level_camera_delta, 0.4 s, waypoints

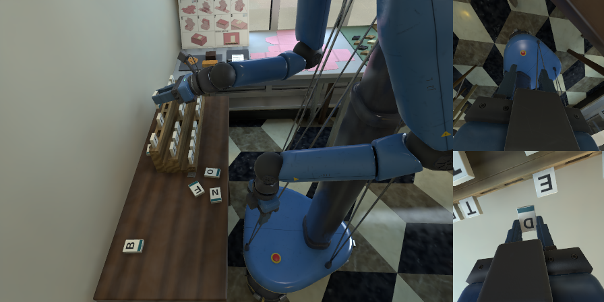R -240 452 670, -94 32 8, -11 -9 -99, 31. L 64 685 373, -7 100 2, -40 -4 92, 44. Base. Camera 1489, -4 73 68, 100 5 0

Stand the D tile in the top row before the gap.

R508533504511489508485 L500500500 B500500500
